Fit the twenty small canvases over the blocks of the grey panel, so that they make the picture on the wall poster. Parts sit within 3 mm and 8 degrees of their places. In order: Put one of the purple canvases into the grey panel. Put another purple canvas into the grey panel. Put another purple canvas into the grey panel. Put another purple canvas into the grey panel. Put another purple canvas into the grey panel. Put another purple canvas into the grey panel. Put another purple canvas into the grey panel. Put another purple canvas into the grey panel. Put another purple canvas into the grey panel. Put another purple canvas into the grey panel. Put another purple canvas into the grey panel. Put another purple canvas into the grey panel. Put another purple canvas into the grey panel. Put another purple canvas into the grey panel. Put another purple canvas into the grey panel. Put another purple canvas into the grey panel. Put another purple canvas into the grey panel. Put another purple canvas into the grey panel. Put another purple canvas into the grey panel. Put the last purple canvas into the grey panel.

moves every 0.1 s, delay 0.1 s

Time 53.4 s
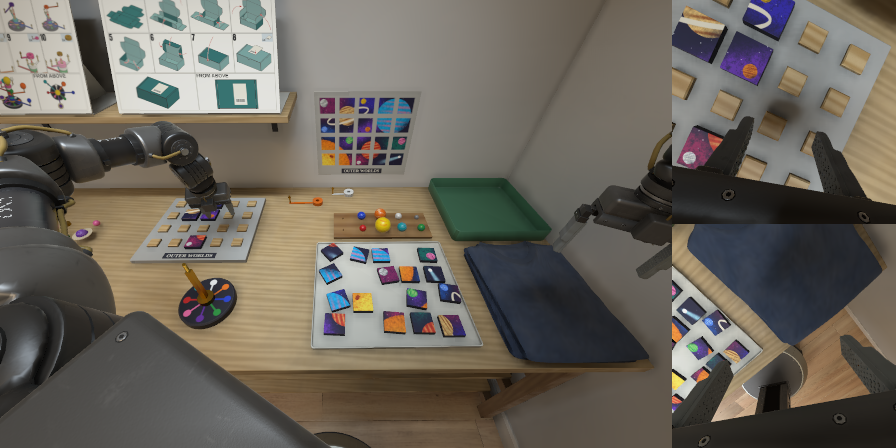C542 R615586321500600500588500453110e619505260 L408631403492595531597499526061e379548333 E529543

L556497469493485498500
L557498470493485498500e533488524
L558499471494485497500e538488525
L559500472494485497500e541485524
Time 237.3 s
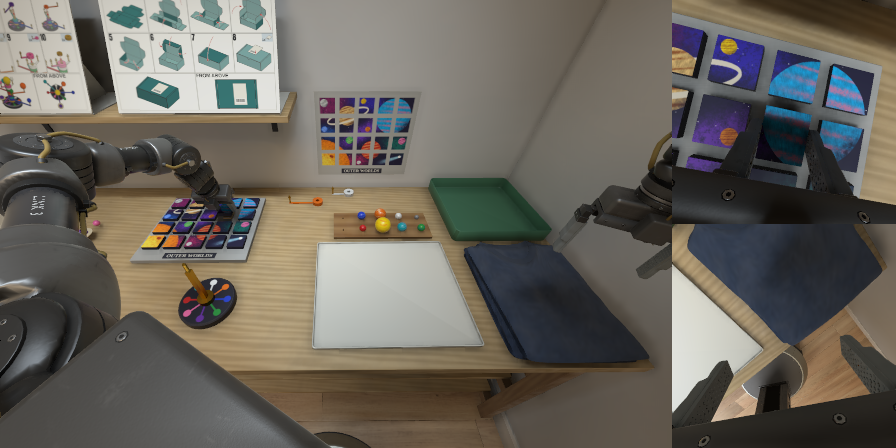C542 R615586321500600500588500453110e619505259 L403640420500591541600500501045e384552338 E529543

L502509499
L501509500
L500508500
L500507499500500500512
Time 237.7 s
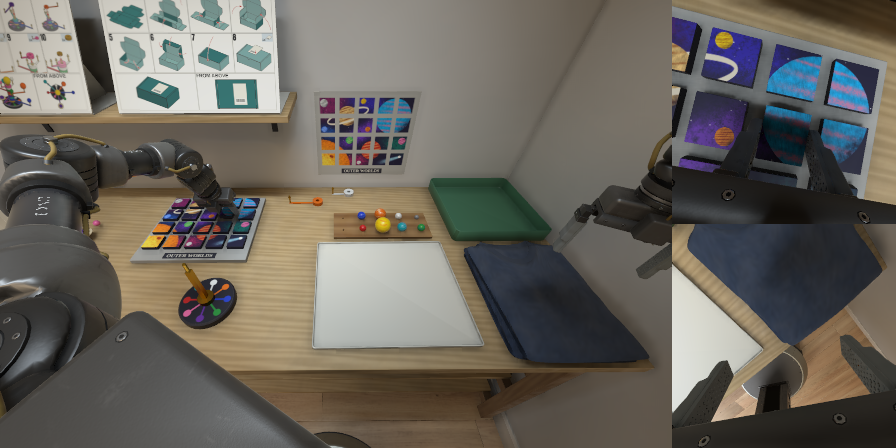C542 R615586321500600500588500453110e619505259 L403643420500591541600500501045e385553338 E529543

L499505499
L499505499
hold
hold
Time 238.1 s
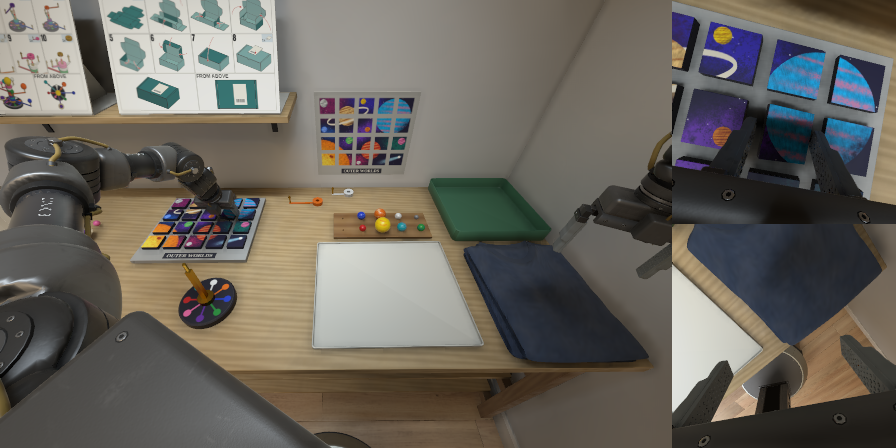C542 R615586321500600500588500453110e619505260 L403645420499591541600500501055e385554339 E529543

hold
hold
hold
L500487500
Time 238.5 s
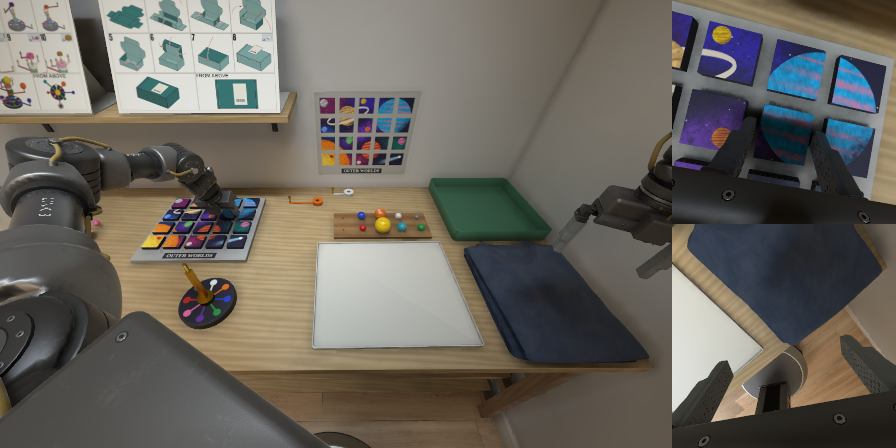C542 R615586321500600500588500453110e619505260 L403645420500591541600500501057e385554339 E529543

L503474498
L515470486498500500500
L529477472496500500540
L539481462496500500540
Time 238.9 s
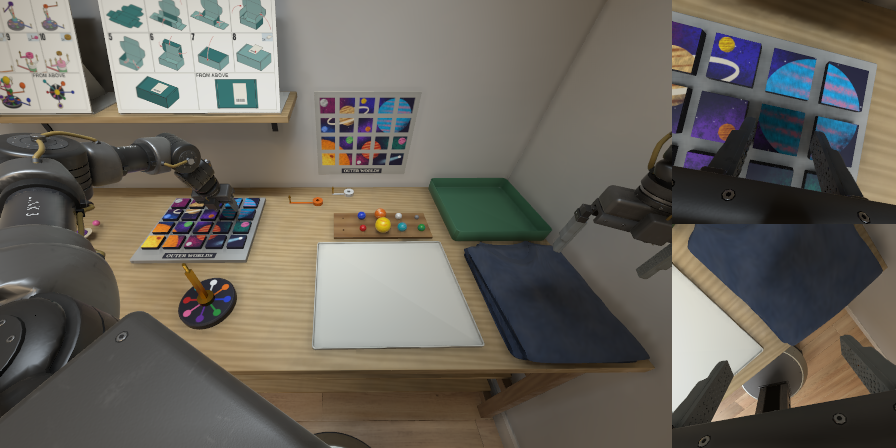C542 R615586321500600500588500453110e619505259 L404639419500591541600500501057e383551337 E529543

L542482460496500500540
L543482459495500500540
L543483458494500500530
L544483456494500500500e512487509
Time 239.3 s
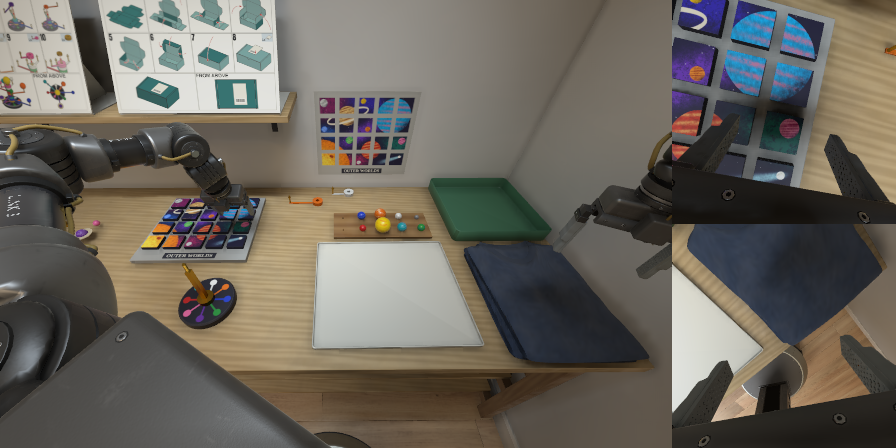C542 R615586321500600500588500453110e619505260 L419631405500593536600500501088e381548335 E529543

L545484457495500500500
L545484457495500500500
L544485457495500500500e524479515
L544486457495500500500e532472517
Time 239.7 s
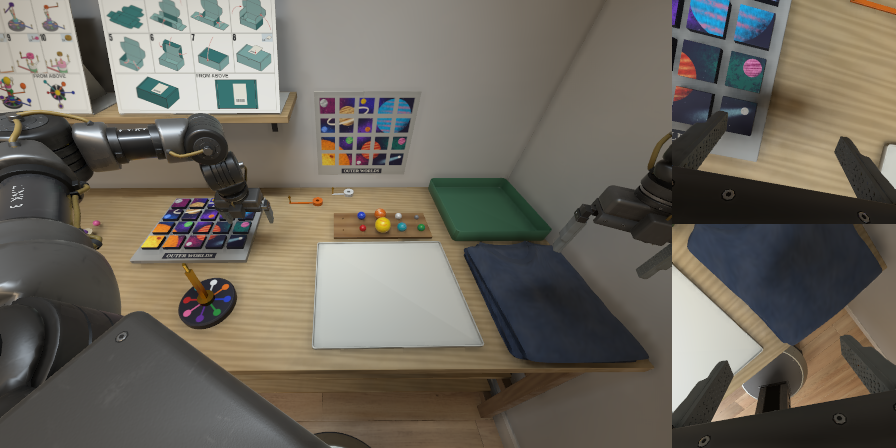C542 R615586321500600500588500453110e619505260 L438623386500596529600500501110e386544339 E529543

L544486457494500500500e536469517
L545486456494500500500e541466516
L545486456494500500500e545465514
L545487455495500500500e548469513
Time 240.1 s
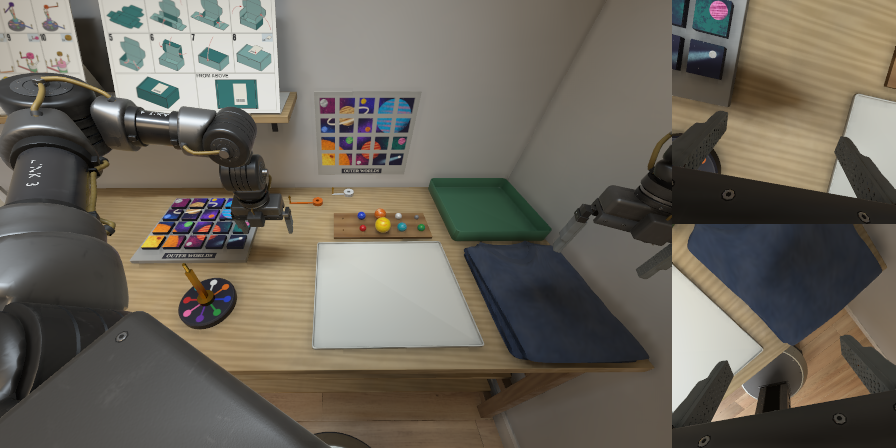C542 R615586321500600500588500453110e619505259 L453618371500597524600500501110e399532345 E529543

L544488457495500500500e548475512
L538490462494500500500e544481509
L532493468494500500500
L519497481
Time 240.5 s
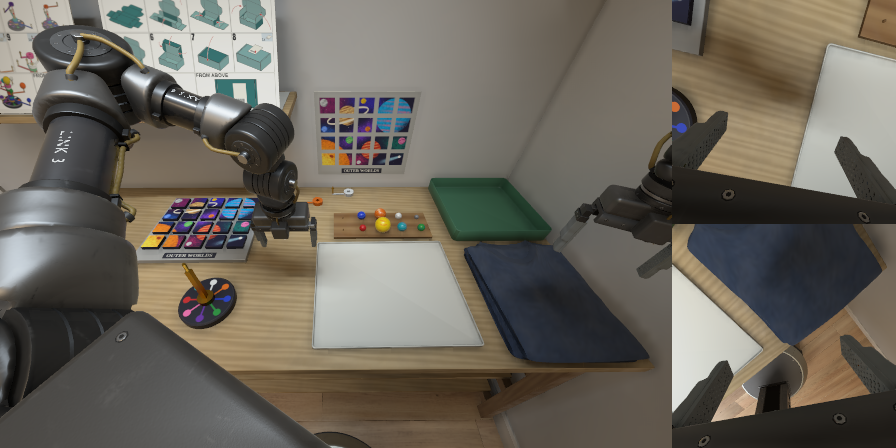C542 R615586321500600500588500453110e619505260 L471613355500598518600500501110e418521350 E529543

hold
hold
hold
hold
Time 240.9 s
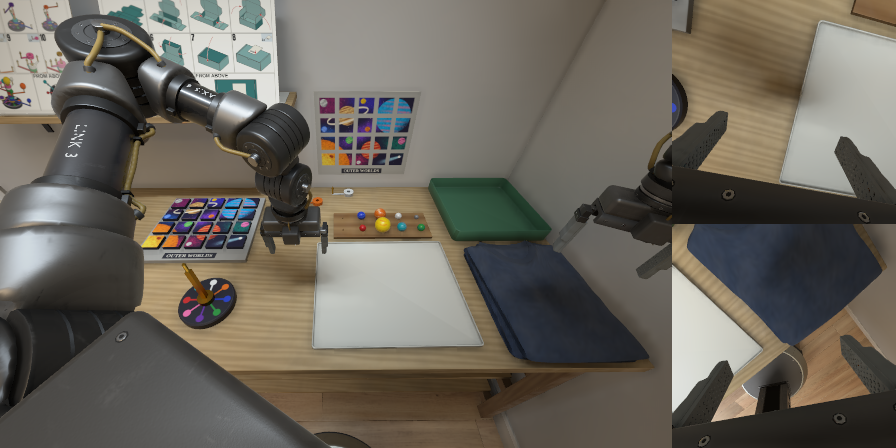C542 R615586321500600500588500453110e619505260 L477612348499599514600500501110e423519351 E529543

hold
hold
L500500499
hold
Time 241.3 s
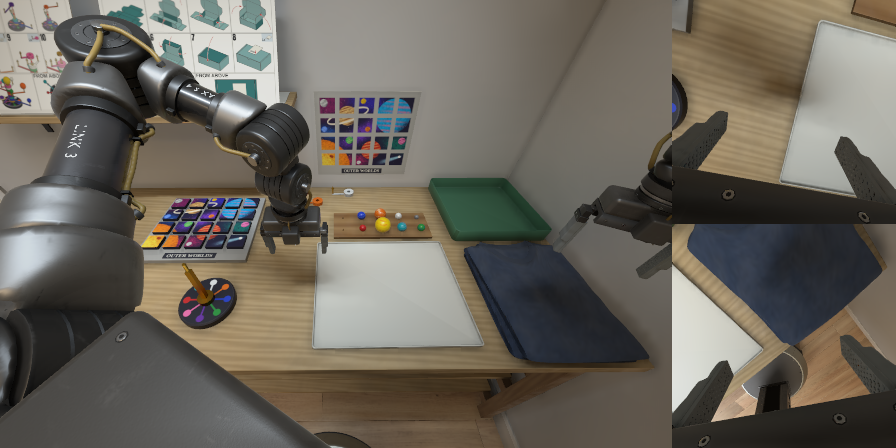C542 R615586321500600500588500453110e619505260 L477612348500599514600500501110e423519351 E529543

hold
hold
hold
hold
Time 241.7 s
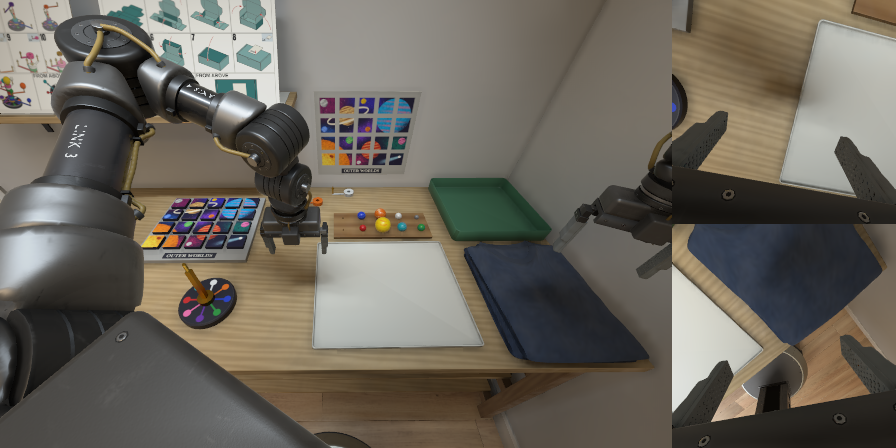C542 R615586321500600500588500453110e619505259 L477612348500599514600500501110e423519351 E529543

hold
hold
hold
hold
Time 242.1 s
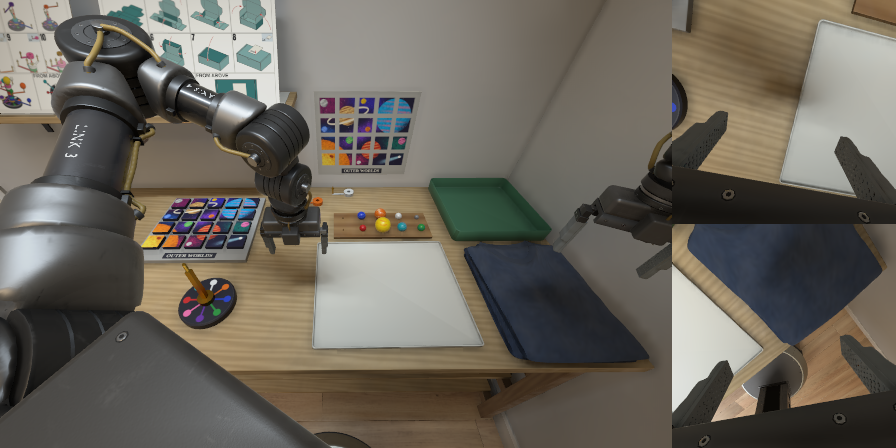C542 R615586321500600500588500453110e619505259 L477612348500599514600500501110e424519351 E529543

done
